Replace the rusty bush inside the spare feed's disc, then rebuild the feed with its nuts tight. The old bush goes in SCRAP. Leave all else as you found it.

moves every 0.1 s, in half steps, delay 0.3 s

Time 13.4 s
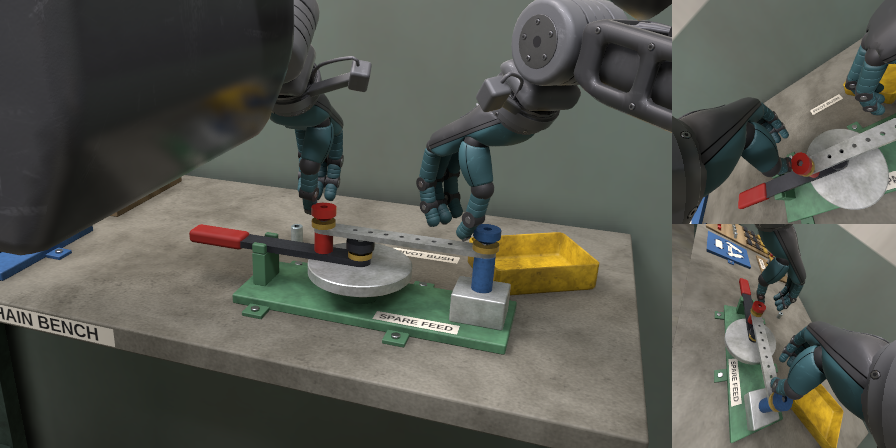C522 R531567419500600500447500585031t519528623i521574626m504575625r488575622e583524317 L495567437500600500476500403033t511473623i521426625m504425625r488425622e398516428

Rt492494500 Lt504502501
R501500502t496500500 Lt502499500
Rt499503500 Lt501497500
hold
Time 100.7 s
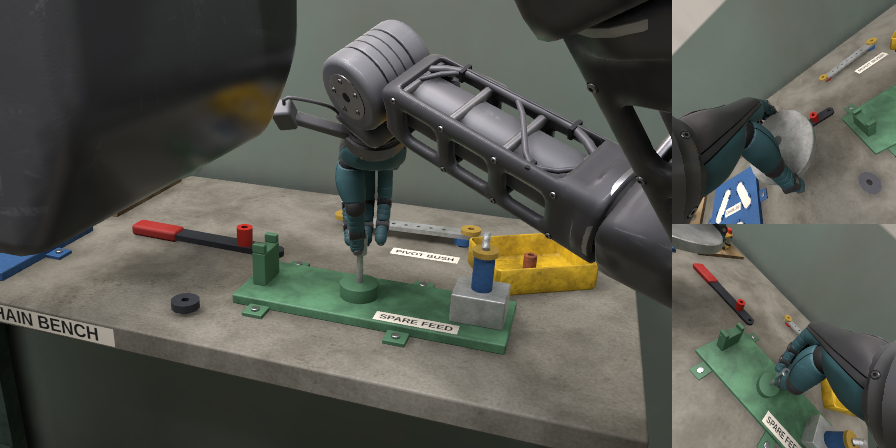C522 R505576425500600500504500600006t514534624i521554625m504558625r488551621e563543332 L445562444500600500467500406096t515504624i521381615m503382619r486386618e346500415

R499520502t501503499i500499499m500498499
R499506504t500499500i500501500m500501500r500501500
Rt500497500i500503500m500503500r500504500
Rt500496500i500505500m500505500r500506500
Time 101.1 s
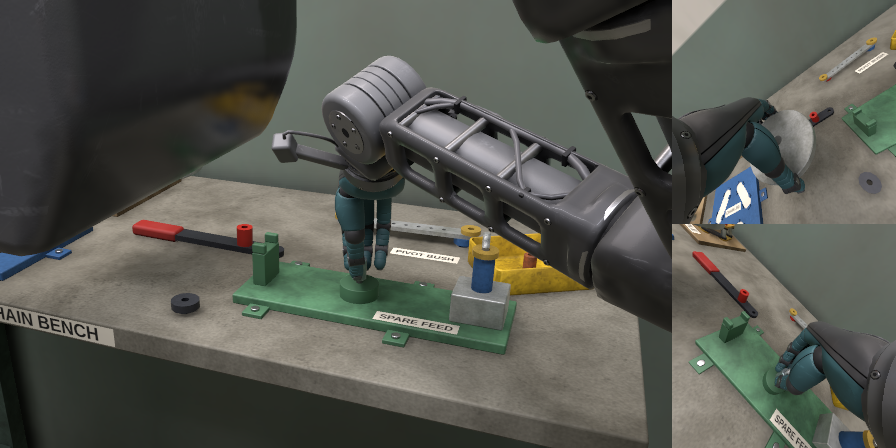C522 R505583425500600500504500600007t514534624i521554626m504558625r488551621e562545330 L445562444500600500467500406096t515504624i521381615m503382619r486386618e346500415

Rt501490500i500513500m500510500r500512500
Rt501493500m500508500r500510500
Rt501497500r500511500
hold
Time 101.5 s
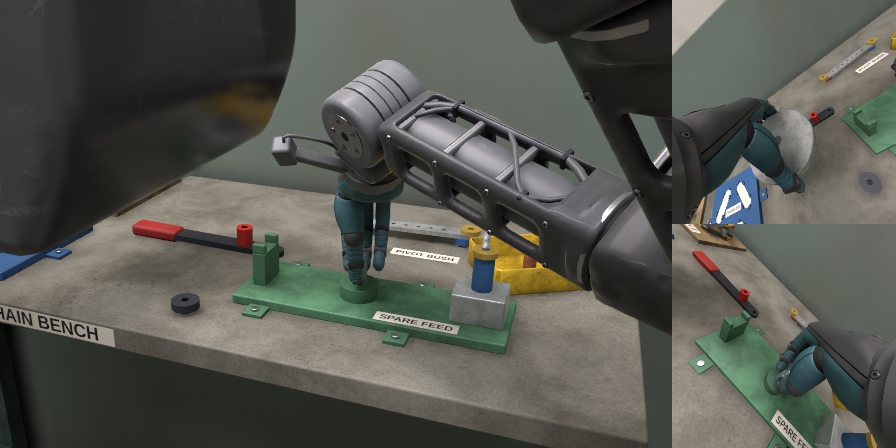C522 R505583425500600500504500600015t514530624i521558625m504562625r488555621e561545330 L445562444500600500467500406096t515504624i521381615m503382619r486386618e346500415

Lt497458499
hold
hold
R501474502 L523494493
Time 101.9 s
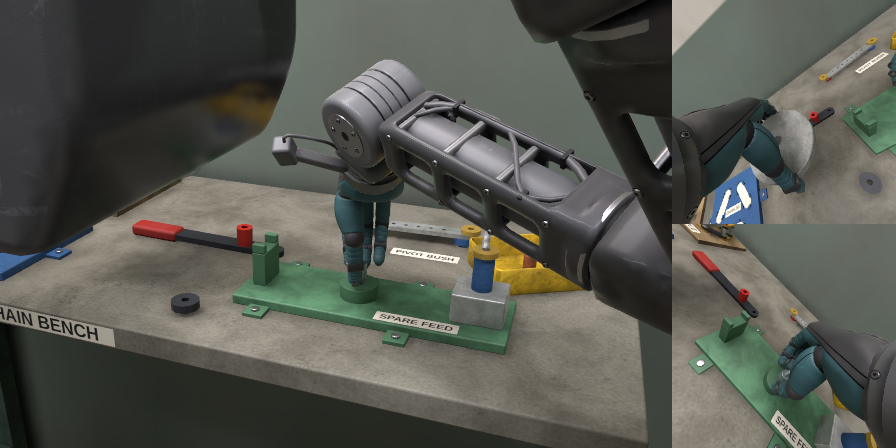C522 R505583425500600500504500600029t515525625i521568625m504569625r488568621e561545330 L445562444500600500467500406096t515504624i521381615m503382619r486386618e346500415

R502448501t500496500i500505500m500505500r500505500 L548498486
R514426498 L580500474
R531424491 L597502469
R558434478e549464481 L608502463e609536544
R584452468e563452454 L610502463e616532538
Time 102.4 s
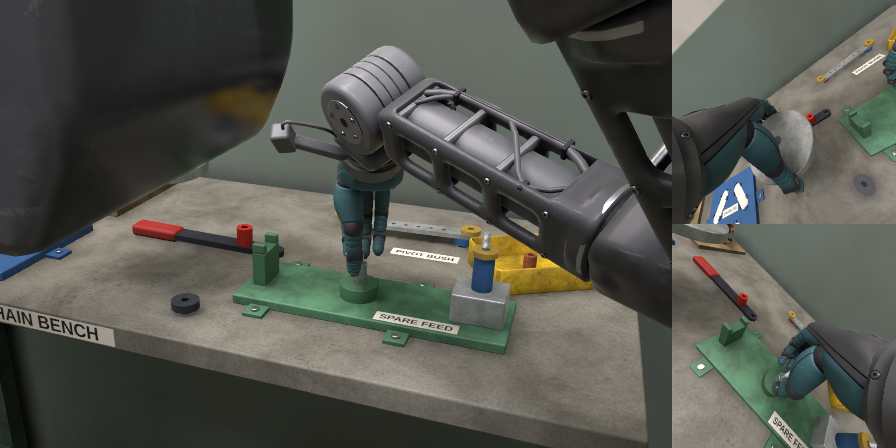C522 R505578426500600500504500600030t515524625i521569625m504570625r488570621e562544331 L449562442500600500467500406096t514504624i521381615m503382619r486386618e350502417

R604464462e570442433 L610502463e617528529
R605466462 L609504461e618528519
R600470464 L608504463e618526510
R587476470 L607502466e618520502
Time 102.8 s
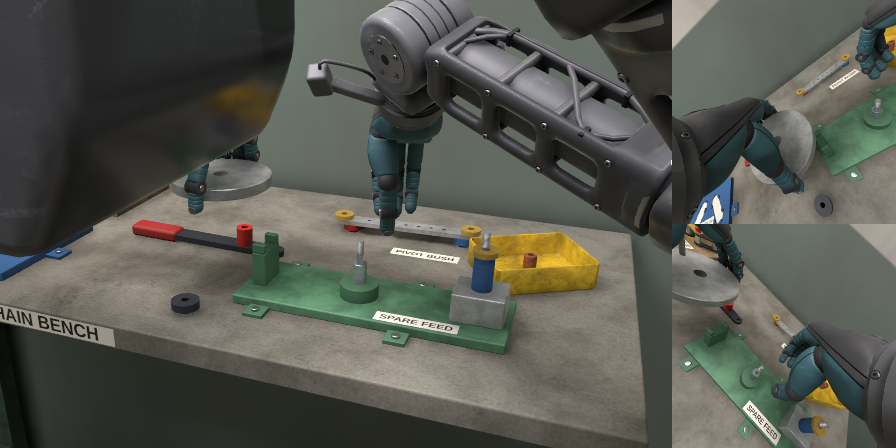C522 R513566422500600500504500600037t515521625i521573625m504574625r488573621e571537327 L467564436500600500467500406096t514504624i521381615m503382619r486386618e370510425

R561494480 L603502467e611518494
R534512488 L593504470e599512489
R513518496 L566510478502502499500e571510487
L538514487e541508490
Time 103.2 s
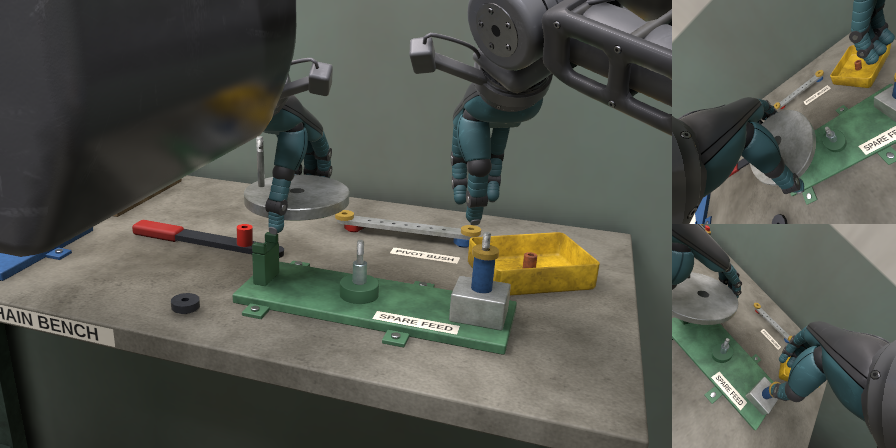C522 R536559414500600500504500600037t515521625i521573625m504574625r488573621e583525313 L492566427500600499467499406096t515504624i521381615m503382619r486386618e394515428

L513510496e517506495
L504500501502500499500e506502498
Le501496502
hold
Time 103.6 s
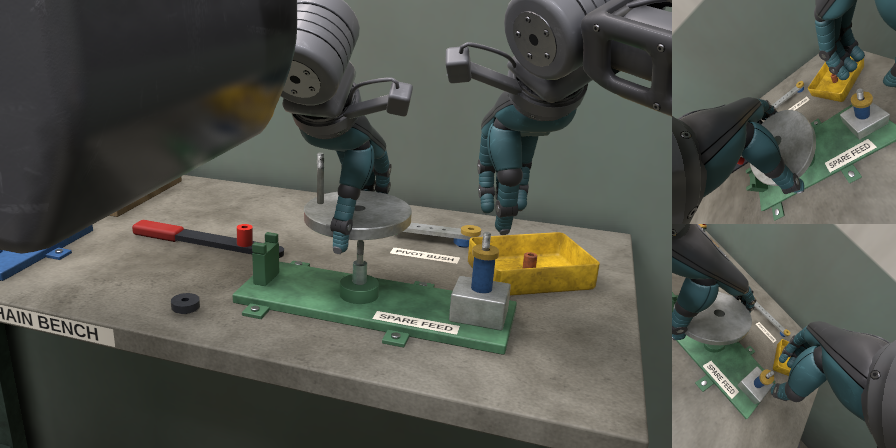C522 R540561412500600500504500600037t515521625i521573625m504574625r488573621e584521309 L506569422499600499467499406096t515504624i521381615m503382619r486386618e409518425

hold
hold
hold
hold
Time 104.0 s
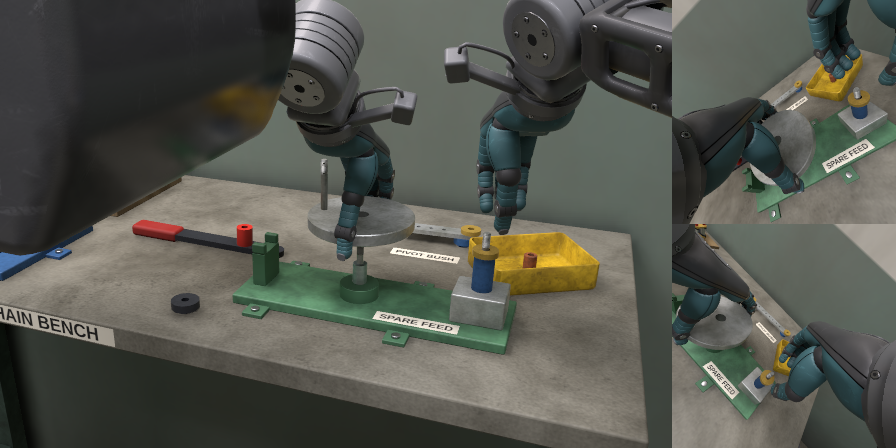C522 R540561412500600500504500600037t515521625i521573625m504574625r488573621e584521309 L506570422500600500466500406096t514504624i521381615m503382619r486386618e410518425

L502492501
Lt499459499m501519503
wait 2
L501506502
L501522502502502499500
L500532500
L500528500
L501514502
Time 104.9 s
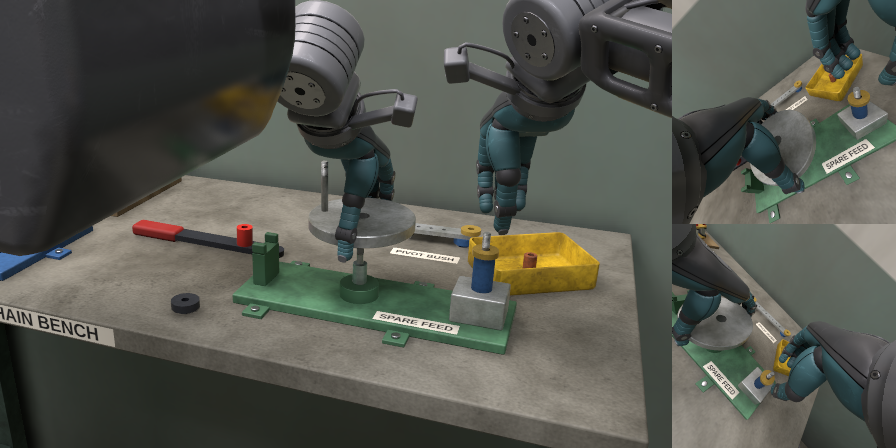C522 R540561412500600500504500600037t515521625i521573625m504574625r488573621e584522309 L507572422500600500466500406096t515504624i521381615m503382619r486386618e410519425

hold
hold
hold
hold
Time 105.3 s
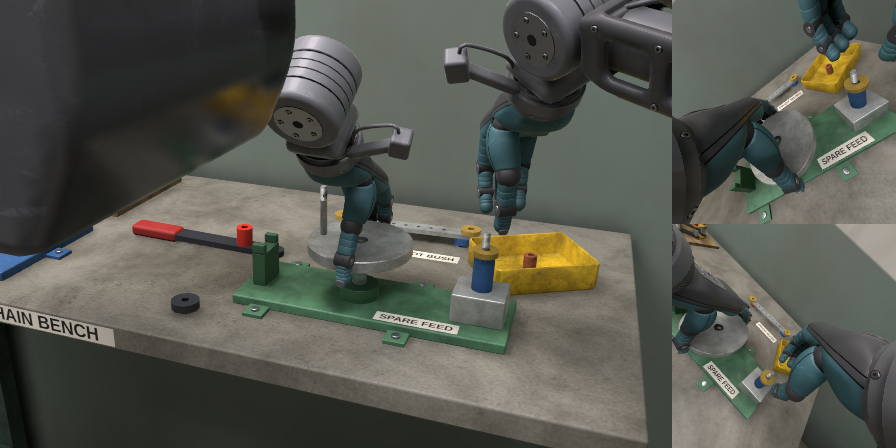C522 R540561412500600500504500600037t515521625i521573625m504574625r488573621e584522309 L507578422500600500466500406096t515504624i521381614m503382619r486386618e409521423

hold
L501494502501500502500
L501496502501498502500
L502500501
L502504501
L501506502
L501504502
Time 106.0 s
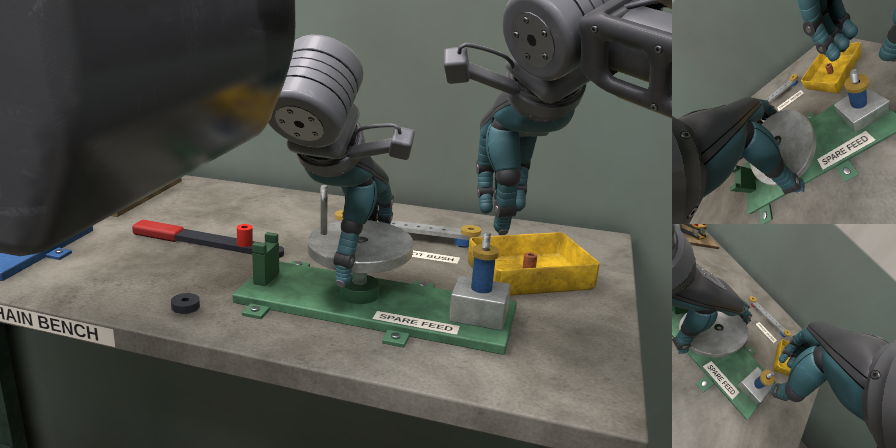C522 R540561412500600500504500600037t515521625i521573625m504574625r488573621e584522309 L506578422499600500466500406096t515504624i521381614m503382619r486386618e410521423

L501504502e502498501
L502504501e502498501
L501504502e502500499
L500504500e501502498
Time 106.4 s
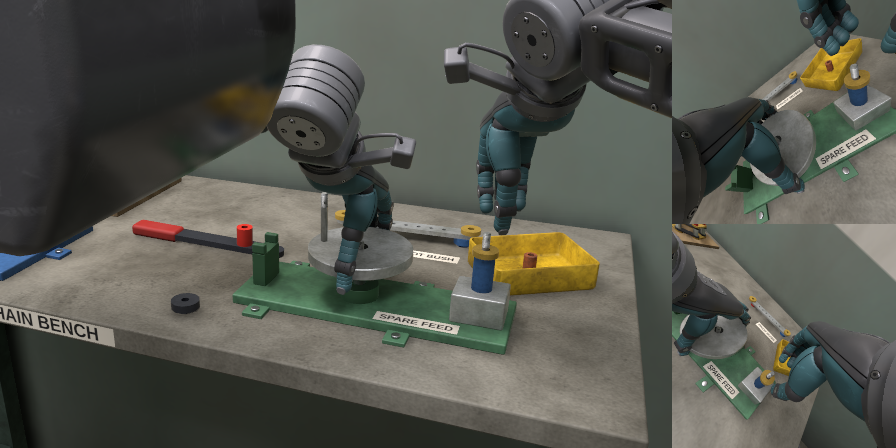C522 R540561412500600500504500600037t515521625i521573625m504574625r488573621e584522309 L507580422499600500467500406096t515504624i521381614m503382619r486386618e410522423

L500504500e501502498
L501504502e502502499
L502504501e502500499
L501504502e502500499
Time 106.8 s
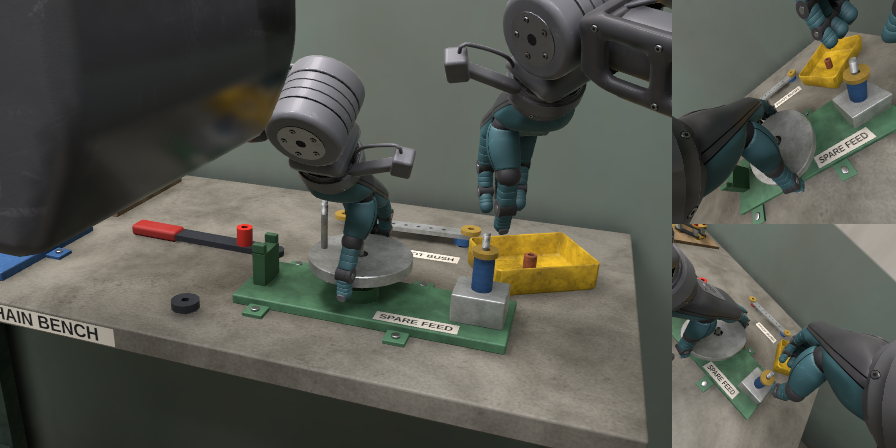C522 R540561412500600500504500600037t515521625i521573625m504574625r488573621e584521309 L507583422499600500467500406096t515504624i521381614m503382619r486386618e410523422

Le502500499
L501492502
hold
hold
